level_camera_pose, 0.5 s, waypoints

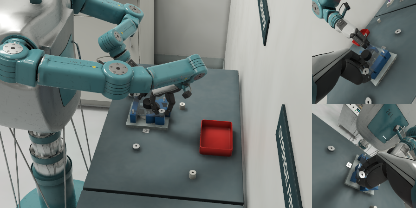R 25 990 1261, 0 100 0, -94 0 34, 20, tips 16 30 124, 25 65 126, 6 64 125. L -70 989 1359, 0 100 0, -92 0 40, 20, tips 13 -28 125, 24 -63 126, 6 -63 126. Base. Camera 1062, 0 61 80, 100 0 0
R506748565500600500406500534020t500500500i500500500m500500500 L482747590500600500408500540020t500500500i500500500m500500500 B500500500

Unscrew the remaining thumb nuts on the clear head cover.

R506747565500600500473500596025t500497500i500503500m500503500 L483747590500600501479499598029t501504500i500494500m500495500
